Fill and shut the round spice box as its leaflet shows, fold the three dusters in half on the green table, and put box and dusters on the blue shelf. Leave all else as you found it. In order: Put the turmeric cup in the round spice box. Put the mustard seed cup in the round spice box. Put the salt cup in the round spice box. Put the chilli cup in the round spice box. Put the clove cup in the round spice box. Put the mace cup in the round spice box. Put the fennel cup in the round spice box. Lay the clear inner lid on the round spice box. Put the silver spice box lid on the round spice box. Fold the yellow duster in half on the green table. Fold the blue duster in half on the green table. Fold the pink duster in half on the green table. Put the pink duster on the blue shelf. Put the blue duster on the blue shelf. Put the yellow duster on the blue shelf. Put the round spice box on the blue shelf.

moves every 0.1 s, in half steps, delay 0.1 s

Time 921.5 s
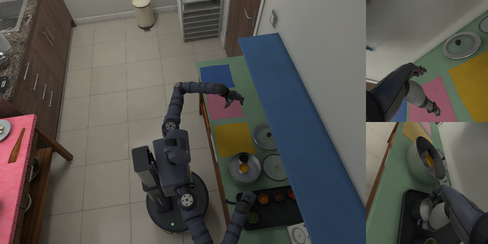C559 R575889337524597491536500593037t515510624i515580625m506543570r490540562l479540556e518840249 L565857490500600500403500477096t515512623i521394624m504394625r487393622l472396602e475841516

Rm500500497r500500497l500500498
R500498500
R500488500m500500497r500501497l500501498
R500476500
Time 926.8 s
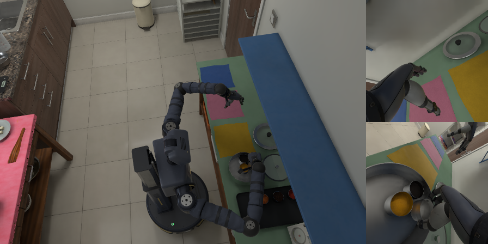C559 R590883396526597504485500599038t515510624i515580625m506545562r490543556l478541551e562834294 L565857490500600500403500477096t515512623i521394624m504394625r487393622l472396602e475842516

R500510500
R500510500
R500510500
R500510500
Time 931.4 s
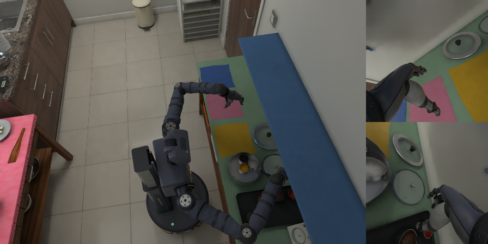C559 R627871362520597485560500580049t515503624i515591625m506543574r490541566l479540559e557826285 L565857490500600500403500477096t515512623i521394624m504394625r487393622l472396602e475841516

R566498441499536499500
R564504443497534500500
R555520453499524499500
R540534464500514500500
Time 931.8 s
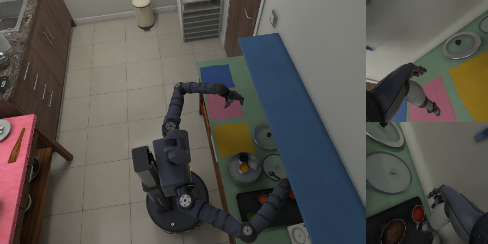C559 R640872350516597480577500564049t515503624i515591625m506543574r490541566l479540559e558827287 L565857490500600500403500477096t515512623i521394624m504394625r487393622l472396602e475841516

R524542479
R509544492
R501538499
R500528500e499502499
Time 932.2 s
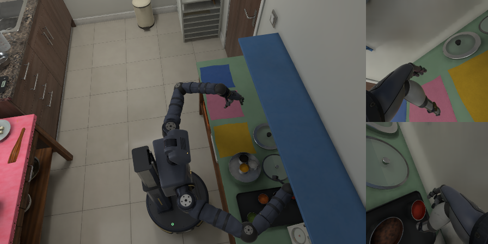C559 R644881347515597480578501562049t515503624i515591625m506543574r490541566l479540559e559831287 L565857490500600500403500477096t515512623i521394624m504394625r487393622l472396602e475842516

Re499498499
R499502501
hold
hold
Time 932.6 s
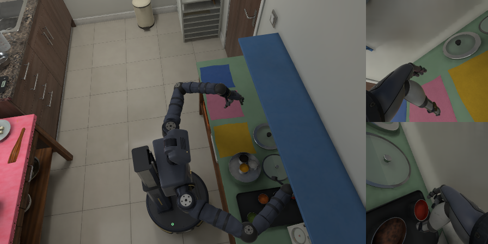C559 R643883347515597480578500562049t515503624i515591625m506543574r490541566l479540559e559831287 L565857490500600500403500477096t515512623i521394624m504394625r487393622l472396602e475841516

R501512499
R501524499
R500530500
R501528501
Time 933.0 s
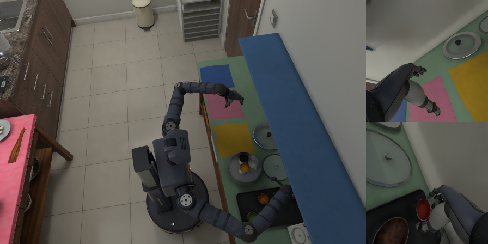C559 R644887347515597480578501562049t515503624i515591625m506543574r490541566l479540559e559833287 L565857490500600500403500477096t515512623i521394624m504394625r487393622l472396602e475841516

hold
R500506500499500499500
hold
hold
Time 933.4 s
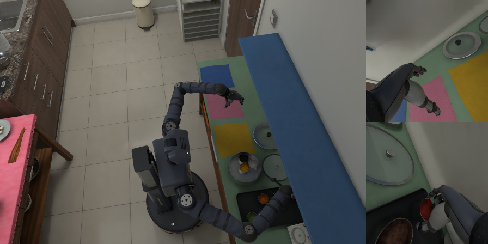C559 R644889347516597479578500562049t515503624i515591625m506543574r490541566l479540559e559834288 L565857490500600500403500477096t515512623i521394624m504394625r487393622l472396602e475841516

Rt500504500i500496500
Rt500505500i500495500
Ri500495500
Rt501504500i500495500
Rt500504500i500495500
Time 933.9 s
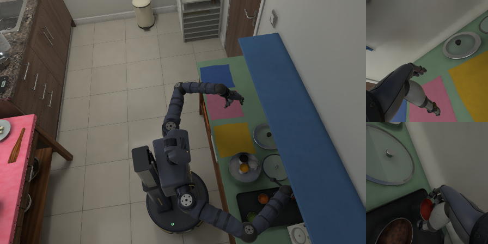C559 R644889347516597479578500562042t515507624i515586625m506543574r490541566l479540559e559834287 L565857490500600500403500477096t515512623i521394624m504394625r487393622l472396602e475841516

Rt500504500i500495500
Rt500499500i499500500
Rt500504500i500495500
Rt501509500i501491500m500500497r500500497l500500498
Rt501514499i502487499
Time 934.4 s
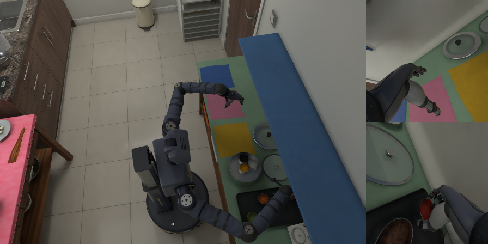C559 R644889347516597479578500562038t515509624i515582625m506543574r490541566l479540559e559834287 L565857490500600500403500477096t515512623i521394624m504394625r487393622l472396602e475841516

Ri501488499m500500497r500500497l500500497
Rt500514499i501486499m500500497r500500497
Rm500500497l501500498
Rm500500497r500500497l501501498
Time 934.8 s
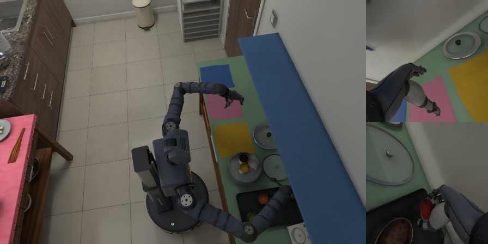C559 R644889347516597479578500562037t515511624i515581626m506544570r490541562l479540556e559834287 L565857490500600500403500477096t515512623i521394624m504394625r487393622l472396602e475841516

Rm500500497l500501498
R500498500m500500497r499500497l500500498
R500488500t501514499m500500497l500500498
R500476500
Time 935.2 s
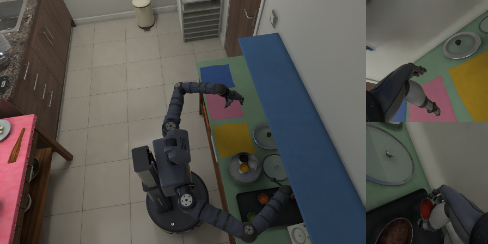C559 R644889347516597479578500562037t515510625i515581626m506544566r490541559l479540553e559833287 L565857490500600500403500477096t515512623i521394624m504394625r487393622l472396602e475841516

R500462500m500501498r500501498l500501498
R499452499
R497440500
R496432504m500501499r500502499e496470501
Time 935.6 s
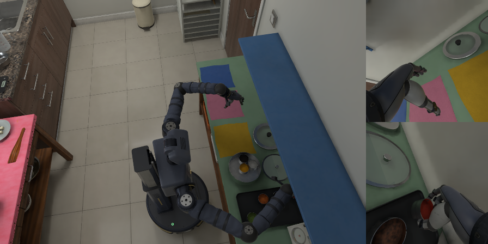C559 R644880347516597479578500562037t515510625i515581626m506545563r490541556l478541551e559830287 L565857490500600500403500477096t515512623i521394624m504394625r487393622l472396602e475841516

R482436510e496468501
R466446519e490468495
R452466527
R444484534
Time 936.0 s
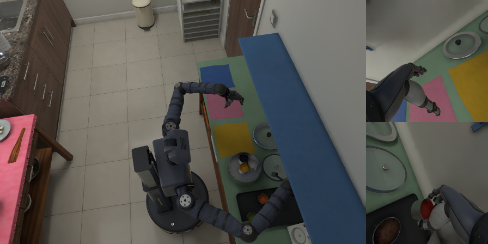C559 R639868350516597480578500562038t515510625i515581626m506545563r490543556l478541551e557824286 L565857490500600500403500477096t515512623i521394624m504394625r487393622l472396602e475841516

R439498536
R439500536
R439500536
R437500538
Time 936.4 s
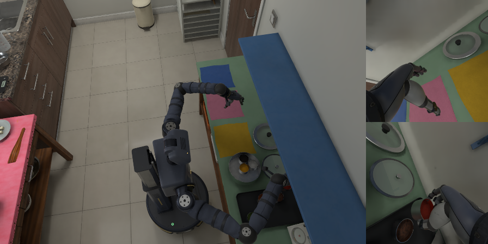C559 R626867358516596479578500562038t515510625i515581626m506545563r490543556l478541551e556822285 L565857490500600500403500477096t515512623i521394624m504394625r487393622l472396602e475841516

R437500538
R439498536e500486506
R439498536e501482510
R439500536
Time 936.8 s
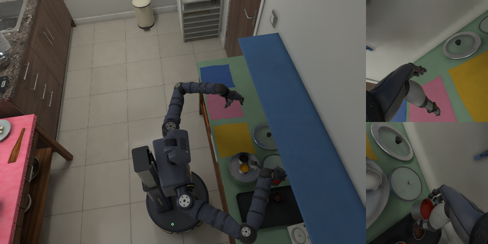C559 R612867366516596479578500562038t515510625i515581626m506545563r490543556l478541551e556820286 L565857490500600500403500477096t515512623i521394624m504394625r487393622l472396602e475841516

R437500538
R437498538
R439498536
R441500536
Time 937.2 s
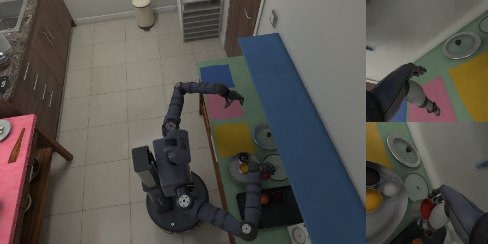C559 R599867374516597479578500562038t515510625i515581626m506545563r490543556l478541551e557817289 L565857490500600500403500477096t515512623i521394624m504394625r487393622l472396602e475841516

R449506533
R460514525
R477520513501500501500e504498510
R490522504
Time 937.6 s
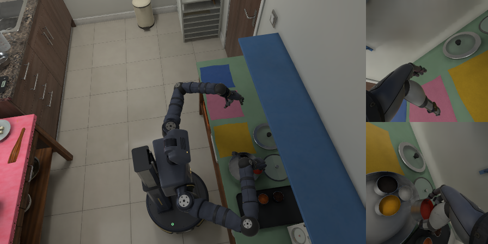C559 R589869380516597480578500562038t515510625i515581626m506545563r490543556l478541551e559816294 L565857490500600500403500477096t515512623i521394624m504394625r487393622l472396602e475841516

R497514500
R500506500
hold
hold
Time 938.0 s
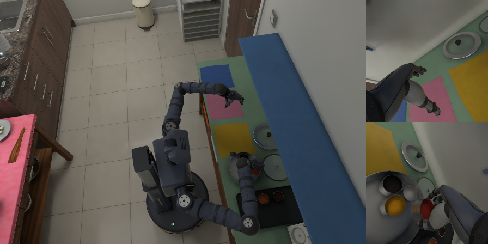C559 R588872380516597480578500562038t515510625i515581626m506545563r490543556l478541551e559817294 L565857490500600500403500477096t515512623i521394624m504394625r487393622l472396602e475841516

hold
R499502499
R499506499
R499508499
R500508500
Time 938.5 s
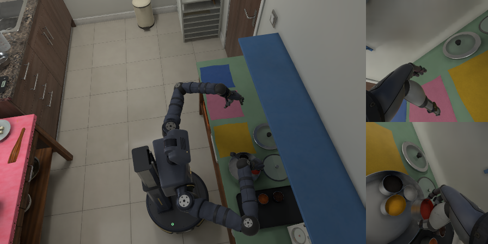C559 R588873380516597480578500562038t515510625i515581626m506545563r490543556l478541551e559818294 L565857490500600500403500477096t515512623i521394624m504394625r487393622l472396602e475841516

R500510500
R500510500
R500510500
R500510500
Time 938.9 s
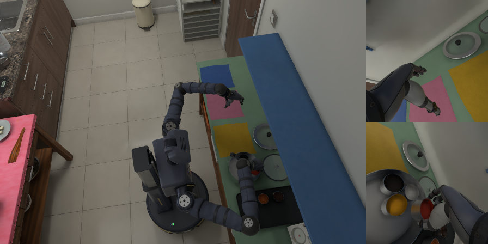C559 R588875380516597480578500562038t515510625i515581626m506545563r490543556l478541551e559819294 L565857490500600500403500477096t515512623i521394624m504394625r487393622l472396602e475841516

R500510500
R500510500
R500510500
R500510500t502514499i501487498
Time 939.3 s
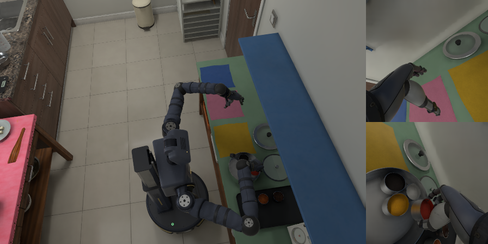C559 R588877380516597480578500562038t515510625i515581626m506545563r490543556l478541551e560820294 L565857490500600500403500477096t515512623i521394624m504394625r487393622l472396602e475841516

R499510499
R499510499
R500510500
R500510500
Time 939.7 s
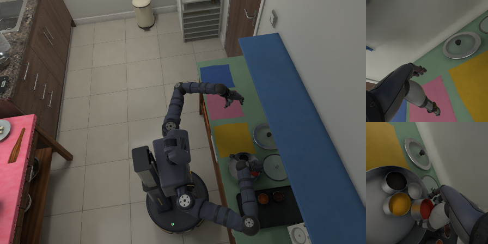C559 R588880380516597480578500562038t516510625i515581625m506545563r490543556l478541551e560821294 L565857490500600500403500477096t515512623i521394624m504394625r487393622l472396602e475841516

R500510500
R500510500
R500510500
R499510501
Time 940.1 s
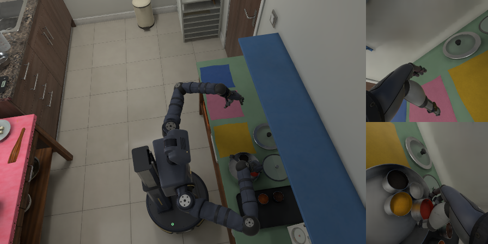C559 R588882380516597480578500562038t516510625i515581625m506545563r490543556l478541551e561823294 L565857490500600500403500477096t515512623i521394624m504394625r487393622l472396602e475841516

R499510501
R500510500
R500510500
R499510499
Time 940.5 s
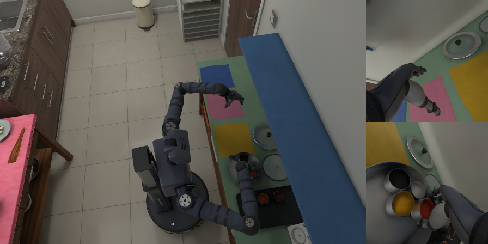C559 R588884380516597480578500562038t516510625i515581625m506545563r490543556l478541551e561824294 L565857490500600500403500477096t515512623i521394624m504394625r487393622l472396602e475841516

R499510499t500514499
R500510500
R500510500e501500504
R500510500e501500504
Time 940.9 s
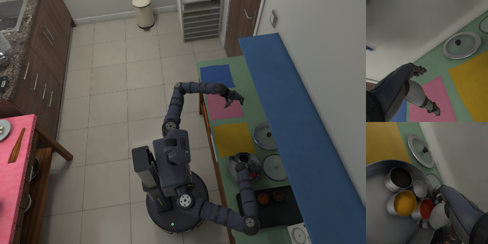C559 R588887380516597480578500562038t516510625i515581625m506545563r490543556l478541551e561825295 L565857490500600500403500477096t515512623i521394624m504394625r487393622l472396602e475841516

R500508500e501502501
R500510500e501504501
R500508500
R500504500
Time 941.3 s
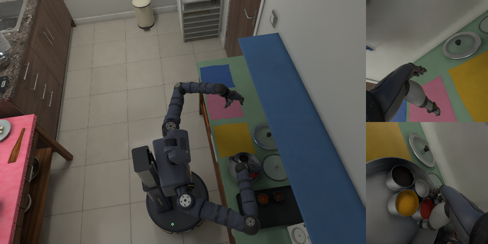C559 R588889380516597480578500562038t516510625i515581625m506545563r490543556l478541551e562825295 L565857490500600500403500477096t515512623i521394624m504394625r487393622l472396602e475841516

R499502499
R499502499
hold
hold
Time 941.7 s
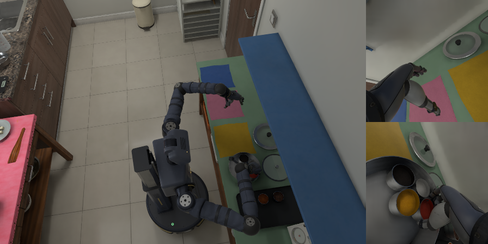C559 R588889380516597480578500562038t516510625i515581625m506545563r490543556l478541551e562826295 L565857490500600500403500477096t515512623i521394624m504394625r487393622l472396602e475841516

R500500500t499507500i500493500
Rt501500500i500500501
Rt500499500i500501500
Rt500497500i500502500
Rt500496500i500503499
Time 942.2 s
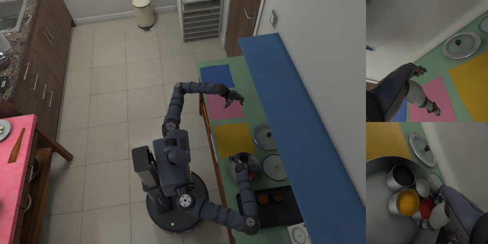C559 R588889380516597480578500562042t516508625i515584626m506545563r490543556l478541551e562826295 L565857490500600500403500477096t515512623i521394624m504394625r487393622l472396602e475841516

Rt500495500i500506500m500499503r500499502l500499501
Rt499497500m500499506r500497503l501497503
Rr500498506l500498505
Rm500500506r500499504
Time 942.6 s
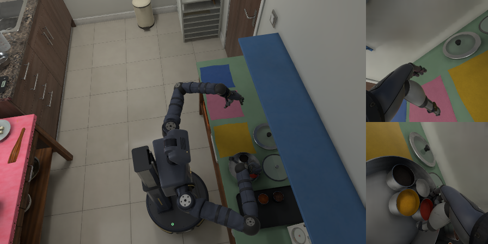C559 R588889380516597480578500562048t515504625i515589626m506544568r490540560l478539555e562826295 L565857490500600500403500477096t515512623i521394624m504394625r487393622l472396602e475841516

Rt500501500m500500505l500500502
Rm500499505r500500502l501500502
hold
Rr500500502l501500502
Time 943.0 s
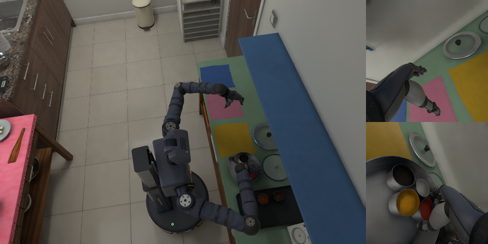C559 R588889380516597480578500562046t515505625i515589626m506543574r490540563l479539557e562826295 L565857490500600500403500477096t515512623i521394624m504394625r487393622l472396602e475841516

R500494500r500500502l500500502
R500484500r500500502
R500470500t500498500i500502500r500500502
R500458500
R501444499500502500500
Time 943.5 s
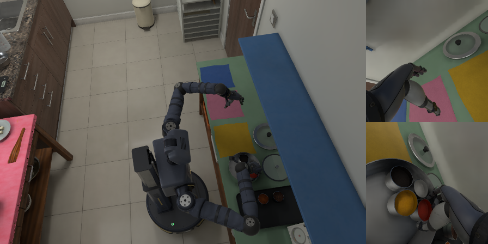C559 R588885380516597480578500562048t515504625i515590626m506543574r490540565l478539559e561823294 L565857490500600500403500477096t515512623i521394624m504394625r487393622l472396602e475841516

R505434493500508500500
R520438477500514500500e485466489
R541456456499516499500
R556476439500516500500
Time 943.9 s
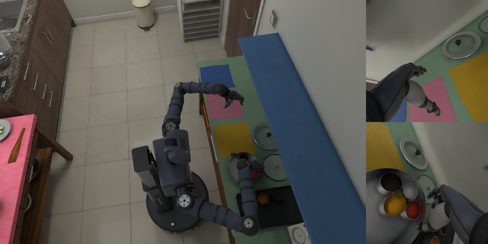C559 R591872377515597479582500557049t515503625i515591626m506543574r490540566l478539559e558817291 L565857490500600500403500477096t515512623i521394624m504394625r487393622l472396602e475841516

R565492431500516500500
R566500430500518500500
R565500431500518500500e485508471
R563500433500518500500e486504475
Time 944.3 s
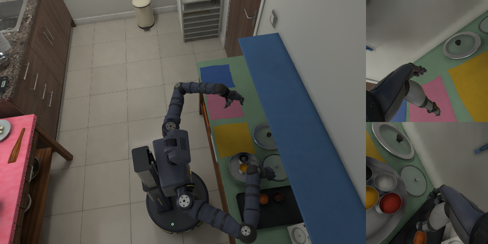C559 R605870362512597477589500546049t515503625i515591626m506543574r490540566l478539559e554820283 L565857490500600500403500477096t515512623i521394624m504394625r487393622l472396602e475841516

R562500431499516499500
R559510434499516499500
R550524445500514500500
R535538464500508500500
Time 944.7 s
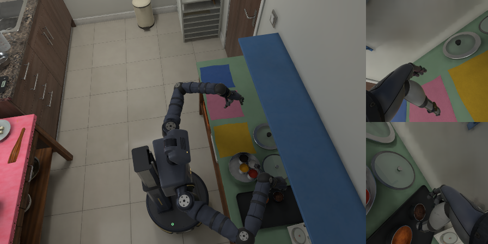C559 R618872348509597476594500534049t515503625i515591626m506543574r490540566l478539559e552823279 L565857490500600500403500477096t515512623i521394624m504394625r487393622l472396602e475841516

R518546481
R505544493
R501534499
R500522500
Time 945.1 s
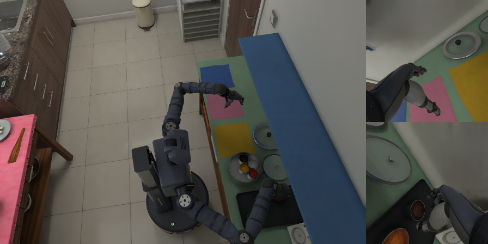C559 R621881344508597476595500532049t515503625i515591626m506543574r490540566l478539559e553827278 L565857490500600500403500477096t515512623i521394624m504394625r487393622l472396602e475841516

hold
hold
hold
R499512501e500498500
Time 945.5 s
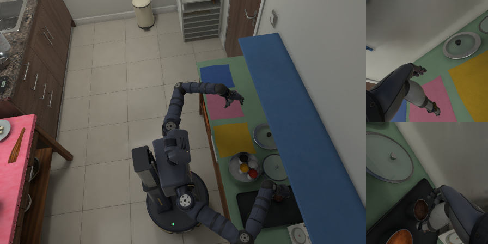C559 R621883344508597476595500532049t515503625i515591626m506543574r490540566l478539559e553828278 L565857490500600500403500477096t515512623i521394624m504394625r487393622l472396602e475841516

R499524501e503502503
R500530503
R499528501
R499516501
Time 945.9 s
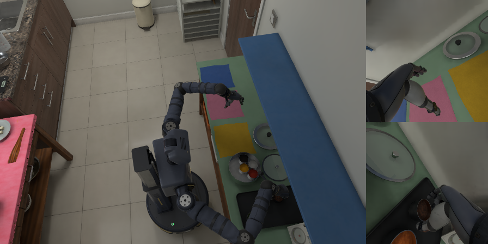C559 R621888344508597476595500532049t515503625i515591626m506543574r490540566l478539559e553829279 L565857490500600500403500477096t515512623i521394624m504394625r487393622l472396602e475841516

hold
R500500500
hold
Rt500503500i500497500
Ri500496500
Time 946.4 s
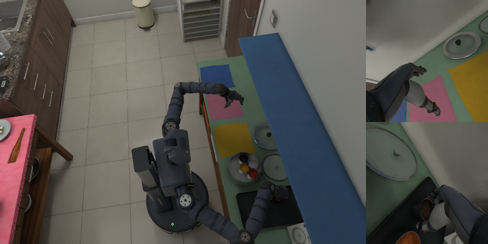C559 R621889344508597476595500532048t515503625i515590626m506543574r490540566l478539559e554829279 L565857490500600500403500477096t515512623i521394624m504394625r487393622l472396602e475841516

Rt500503500
Rt500503500i500496500
Rt500503500i500496500
Rt500503500i500496500
Rt500503500i500496500
